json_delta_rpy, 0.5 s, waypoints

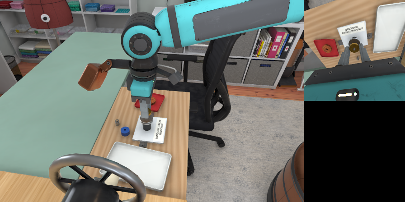R 825 408 838, 0 0 -100, -35 94 0, 29. Camera 587 770 1242, 39 -65 -65, -87 -50 -2

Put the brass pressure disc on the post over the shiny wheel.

{"arm": {"position": {"x": 0.9, "y": 0.1, "z": -12.6}, "rotation": {"roll": 0.2, "pitch": 0.0, "yaw": -0.8}, "grip": 0.00}}
